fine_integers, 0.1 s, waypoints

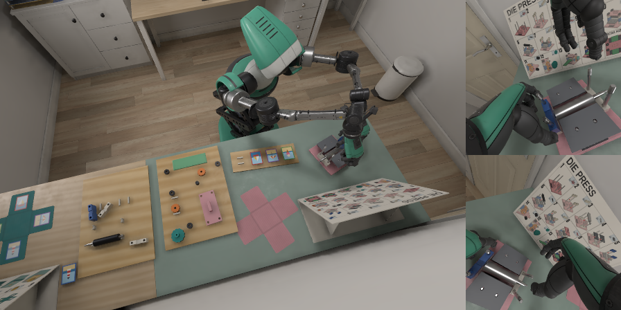R 701 -61 163, -22 -1 -97, 97 -12 -22, 61, tips 15 9 124, 24 85 125, 6 85 125, -10 41 66, -21 39 59. L 666 65 80, -2 -24 -97, -100 8 0, 55, tips 15 0 125, 15 -94 125, 6 -44 74, -10 -40 65, -22 -40 59. Base. Camera 757 -658 1021, -36 24 -90, 61 79 -4
70066,-6089,16260,-22349,-19796,2595,6144,1480,856,12429,2395,8517,12546,622,8483,12509,-1002,4064,6632,-2128,3944,5944,66564,6510,7972,19993,-21749,2451,5467,1516,45,12455,1521,-9443,12542,617,-4402,7434,-981,-3986,6492,-2161,-3953,5927,0,0,0

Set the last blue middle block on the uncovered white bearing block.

70049,-6091,16276,-22373,-19811,2502,6166,1483,853,12425,2393,8536,12546,618,8462,12513,-1005,4072,6604,-2097,3948,5957,66542,7117,10417,19844,-21730,2424,5480,1522,48,12452,1530,-9478,12534,618,-4404,7445,-985,-3936,6440,-2079,-3871,5992,-3,67,10
